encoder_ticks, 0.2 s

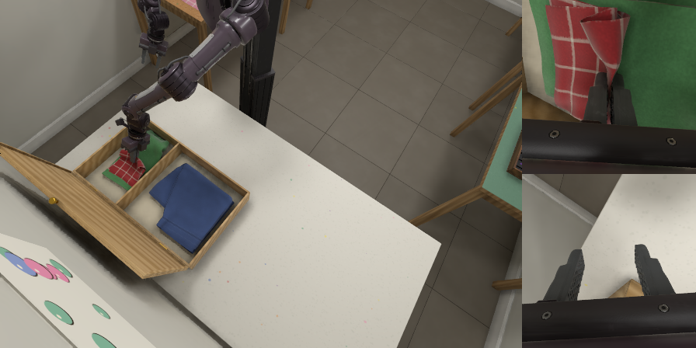R joints 6 56 -46 127 -46 -64 48, 357 -175 176, 41 0 -91, -80 49 -35, 50. L joints 69 14 -126 58 -39 -27 -102, 592 188 50, 44 23 -87, -77 -40 -50, 3. Torso joints 903. Base. Camera 477 921 1208, -27 -33 -90, -88 48 9
2116,2682,1524,3491,1522,1325,2591,50,2837,2210,614,2705,1606,1741,884,3,903,0,0,2048

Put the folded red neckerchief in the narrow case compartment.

2116,2682,1524,3491,1522,1325,2591,50,2838,2212,615,2721,1601,1729,893,1,903,0,0,2048
